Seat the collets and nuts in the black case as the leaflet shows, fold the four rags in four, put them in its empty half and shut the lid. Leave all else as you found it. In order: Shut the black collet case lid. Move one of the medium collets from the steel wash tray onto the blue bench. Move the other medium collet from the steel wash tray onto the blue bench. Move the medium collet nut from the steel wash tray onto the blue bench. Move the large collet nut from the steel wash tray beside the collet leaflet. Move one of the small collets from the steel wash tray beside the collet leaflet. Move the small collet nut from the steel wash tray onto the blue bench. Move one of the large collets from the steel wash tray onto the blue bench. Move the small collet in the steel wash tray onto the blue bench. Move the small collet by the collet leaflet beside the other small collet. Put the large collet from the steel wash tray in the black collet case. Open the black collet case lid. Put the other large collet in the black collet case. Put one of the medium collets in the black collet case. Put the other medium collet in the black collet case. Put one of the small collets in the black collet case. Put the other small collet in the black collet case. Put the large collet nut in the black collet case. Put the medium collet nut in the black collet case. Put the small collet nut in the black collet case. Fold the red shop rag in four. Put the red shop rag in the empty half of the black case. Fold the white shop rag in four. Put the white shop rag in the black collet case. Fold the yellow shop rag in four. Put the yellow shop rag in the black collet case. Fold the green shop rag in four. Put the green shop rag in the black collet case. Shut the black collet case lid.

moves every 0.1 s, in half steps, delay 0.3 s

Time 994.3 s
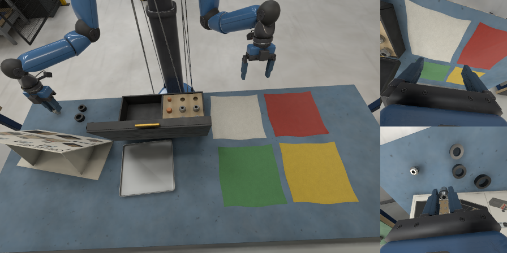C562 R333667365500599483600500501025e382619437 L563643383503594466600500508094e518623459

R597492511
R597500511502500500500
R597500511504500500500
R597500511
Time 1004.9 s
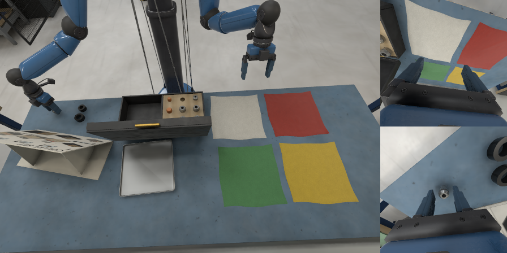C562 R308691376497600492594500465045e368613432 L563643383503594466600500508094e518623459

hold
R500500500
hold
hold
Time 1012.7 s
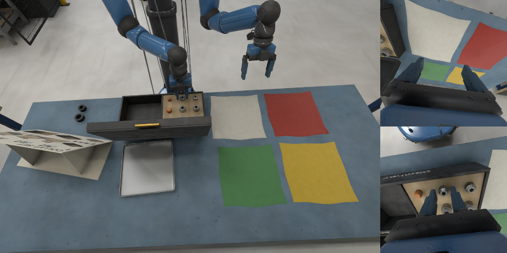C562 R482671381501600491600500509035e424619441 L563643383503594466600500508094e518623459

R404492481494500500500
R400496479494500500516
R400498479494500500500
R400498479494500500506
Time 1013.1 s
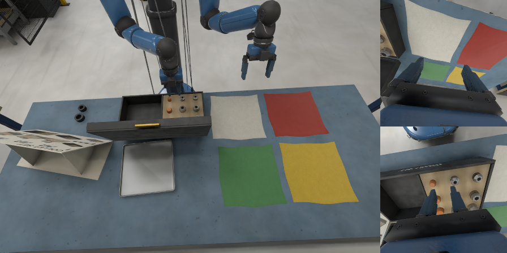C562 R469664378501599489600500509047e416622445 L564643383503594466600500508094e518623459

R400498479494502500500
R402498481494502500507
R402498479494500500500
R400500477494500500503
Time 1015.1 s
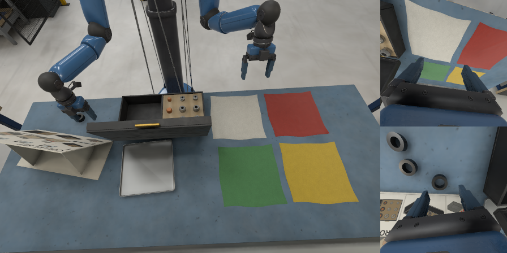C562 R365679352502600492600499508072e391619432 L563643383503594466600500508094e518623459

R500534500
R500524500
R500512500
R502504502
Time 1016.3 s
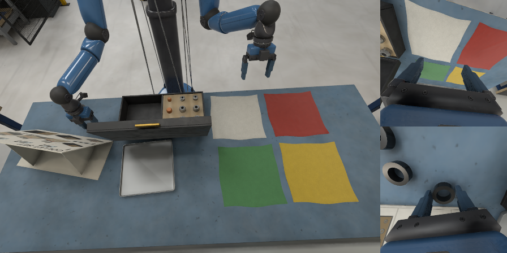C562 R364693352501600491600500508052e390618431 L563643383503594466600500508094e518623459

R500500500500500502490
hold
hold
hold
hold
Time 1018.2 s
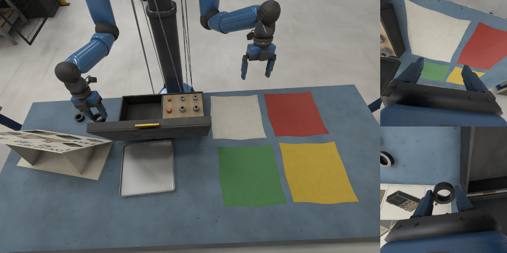C562 R396665349501598482600501508052e400621439 L563643383503594466600500508094e518623459

R594498499
R592498499504500498500
R592498499
R594498499504498500500
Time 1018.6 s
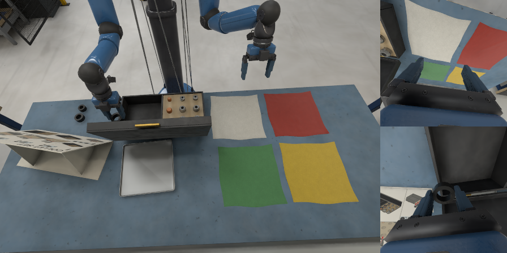C562 R415665349501599484600501508052e405621437 L563643383503594466600500508094e518623459

R594500499504498500500
R594498499504500500500
R592498499504500500500
R588498500
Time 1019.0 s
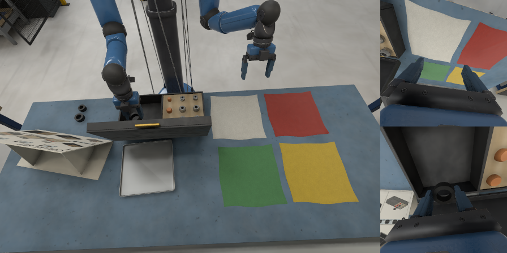C562 R436665348501599487600500508052e411619432 L563643383503594466600500508094e518623459

R578496500502500500500
R570496499
R558498500502500498500
R546502501504500498500
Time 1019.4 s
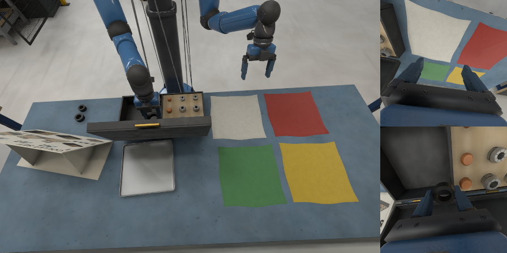C562 R457665348500599490600501508052e420615426 L564643383503594466600500508094e518623459

R532508500502500500500
R520512501
R506508502
hold
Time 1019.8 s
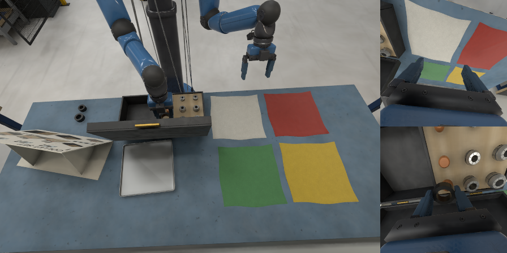C562 R466666348500600491600500508052e425612422 L563643383503594466600500508094e518623459

hold
R500498502
hold
hold
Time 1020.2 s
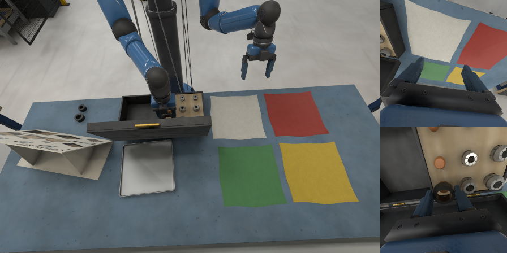C562 R467668348501600491600500508052e426611422 L563643383503594466600500508094e518623459

R500506500
R500514500
R500516500
R500514500
R500514500
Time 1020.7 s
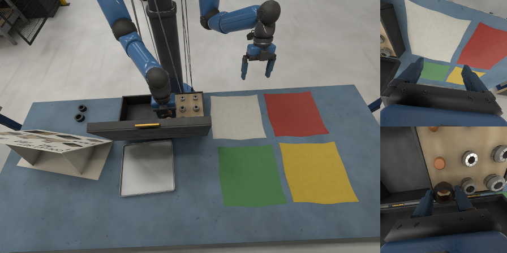C562 R467670348500600491600500508052e426611422 L563643383503594466600500508094e518623459

R500514500
R500514500
R500512500
R498506502
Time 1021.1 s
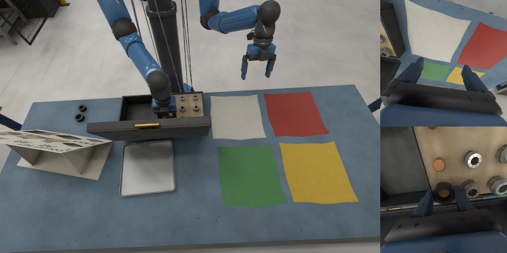C562 R467673348500600491600500508052e426611422 L563643383503594466600500508094e518623459

hold
hold
R500506500500500500510
hold
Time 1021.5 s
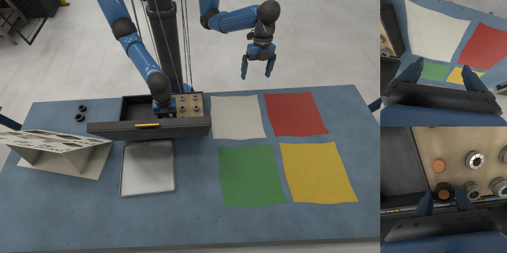C562 R467674348501600491600500508052e426611422 L563643383503594466600500508094e518623459

hold
hold
hold
hold
hold
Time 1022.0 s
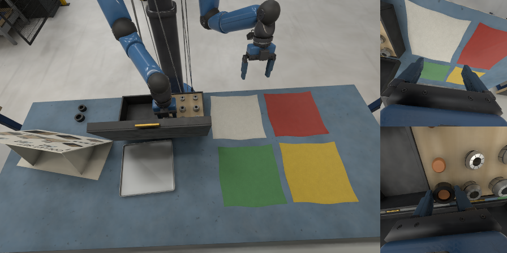C562 R467675348501600491600500508062e426611422 L563643383503594466600500508094e518623459

R498498502 L500498502
hold
hold
hold
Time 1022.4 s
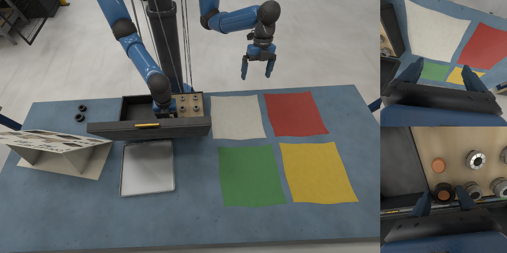C562 R467675348501600491600500508062e426612422 L564643383503594466600500508094e518623459

R500482500
R498462500
R490448503
R476444508
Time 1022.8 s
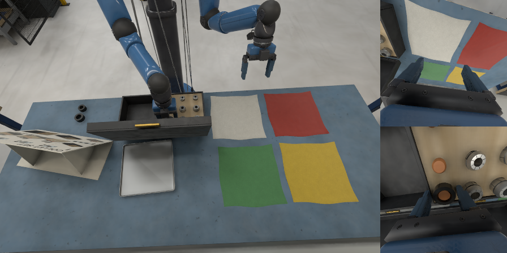C562 R467674348501600491600500508062e426612422 L564643383503594466600500508094e518623459

R445460516496500500500
R415482520494500500500
R402496525494500500500
R400500525492500501500
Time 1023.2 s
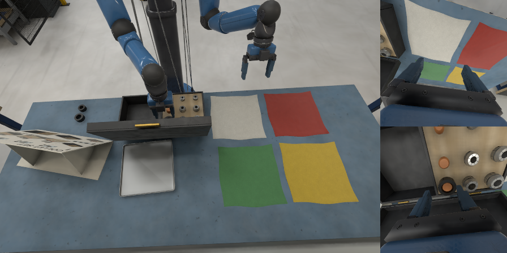C562 R461663350501599489600500508062e422614426 L564643383503594466600500508094e518623459

R400502525492500501500
R400500525494500500503
R401500523494500500500
R401504521494500500500
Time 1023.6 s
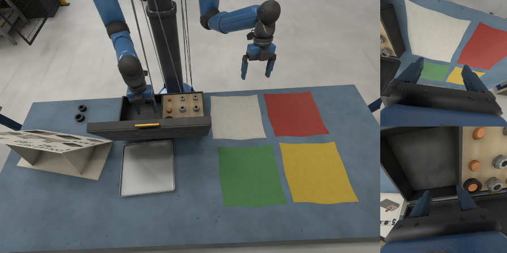C562 R439662355502599484600500508062e410621438 L563643383503594466600500508094e518623459

R399508517
R397508515502500502500
R397510511504500502500
R398514509504500502500
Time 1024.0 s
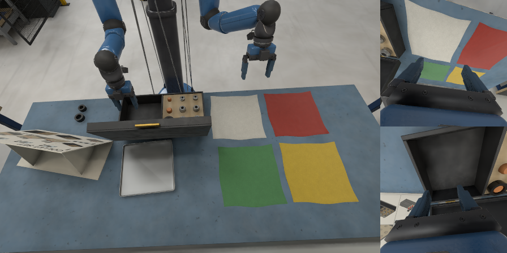C562 R416663360502598480600499508065e404624449 L564643383503594466600500508094e518623459

R398514507506500502500
R396514507
R396512507504502502500
R398512509506502502500
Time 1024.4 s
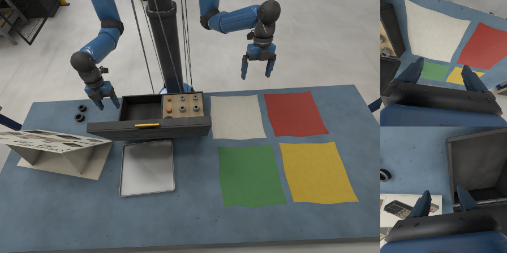C562 R393666362502599483600499509065e400624450 L564643383503594466600500508094e518623459

R398512507506500502500
R396514507504500502500
R396512507504500502500
R400516507506500502500
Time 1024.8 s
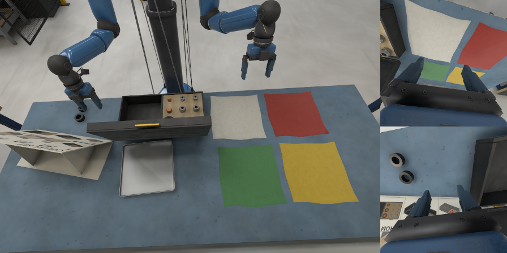C562 R368669365502599487600499508065e396623446 L564643383503594466600500508094e518623459

R412532506
R430550505504500502500
R458560503
R482564501
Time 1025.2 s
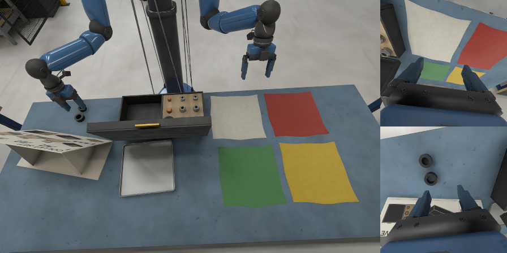C562 R349674366502599490600499508065e388621441 L563643383503594466600500508094e518623459

R496558500
R502548498
R502536498
R500526500
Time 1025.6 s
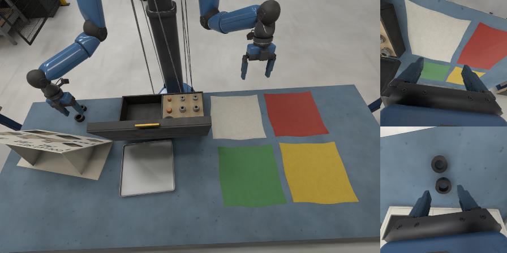C562 R343688367502600492600499508065e385620438 L563643383503594466600500508094e518623459

hold
R500502500
hold
R502500502500500502460
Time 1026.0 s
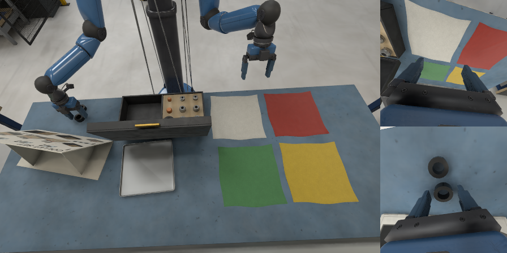C562 R343693366501600492600499508065e385620437 L563643383503594466600500508094e518623459

R500500500500500502460
R500500500500500500460
R500500500500500500460
R500500502500500500460
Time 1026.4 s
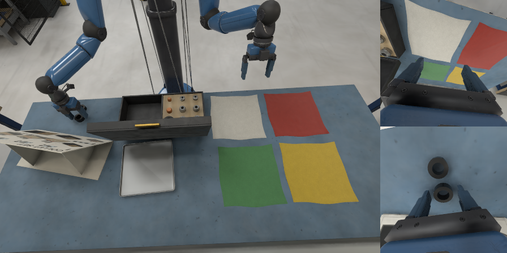C562 R343693366500600492600500508055e385620437 L564643383503594466600500508094e518623459

R500500500500500500490
R500500500500500500490
R500500500500500500490
hold
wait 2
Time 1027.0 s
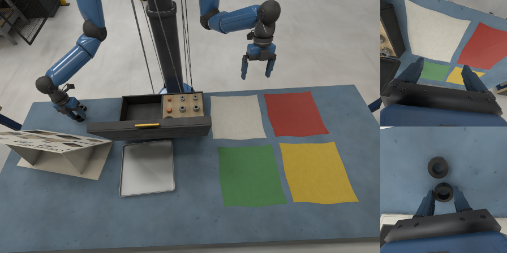C562 R343693366500600491600500508045e385620437 L564643383503594466600500508094e518623459

hold
R500480500
R500460500
R504442500
R512428499498500498500
R532422496492500499500
R553424490488500499500
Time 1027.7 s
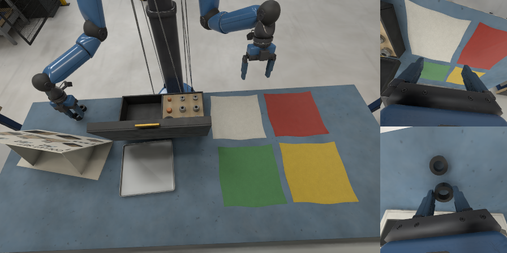C562 R343686366500600491600500508045e386620439 L563643383503594466600500508094e518623459

R575436489486500499500
R587450490486500497500
R594468493
R598484497500500500500
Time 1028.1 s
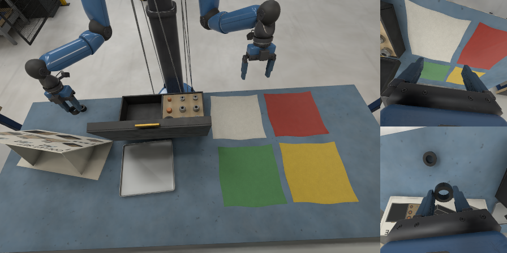C562 R354669365501599483600501508045e392622444 L563643383503594466600500508094e518623459

R600494499504500500500
R600500499
R600500499504500498500
R602500501
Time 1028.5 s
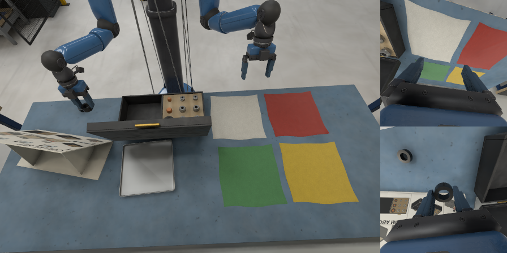C562 R376665364501598481600501508045e398624450 L564643383503594466600500508094e518623459

R602500501502498500500
R600500501504498500500
R600498501
R602498499504500498500
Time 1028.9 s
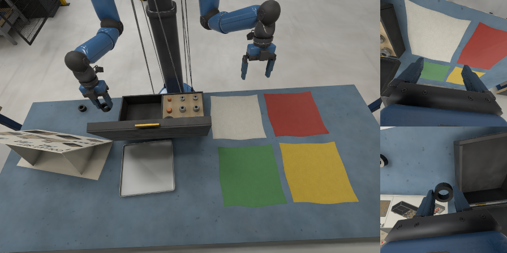C562 R398665364501599484600501508045e401624452 L563643383503594466600500508094e518623459

R600500499
R600500499504500500500
R602500501
R602498501502500500500
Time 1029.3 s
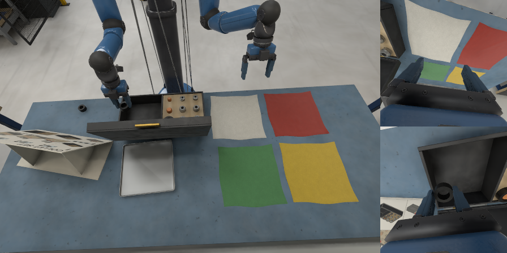C562 R421665364501599486600500508045e404624449 L563643383503594466600500508094e518623459

R598498499504500498500
R596498499504500498500
R590498500
R580498500502500500500
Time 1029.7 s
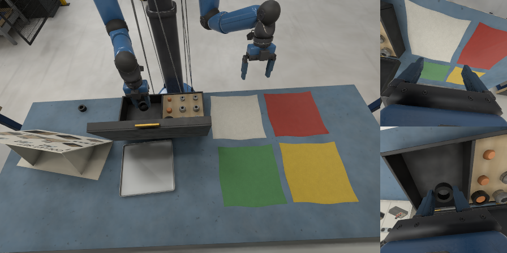C562 R443665364500599489600500508045e411622442 L564643383503594466600500508094e518623459

R566500499
R552502500502500500500
R536510501
R520516501
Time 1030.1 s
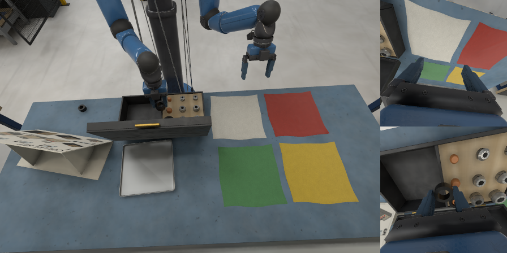C562 R461665364500600491600501508045e418619436 L564643383503594466600500508094e518623459

R506510502
hold
hold
R500498500
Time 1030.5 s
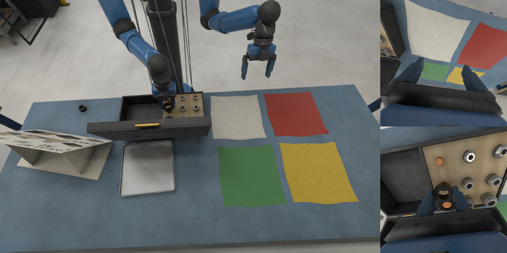C562 R467668364500600491600501508045e421618434 L564643383503594466600500508094e518623459

R500500500
R500506500
R500512500
R500516500
R500516500
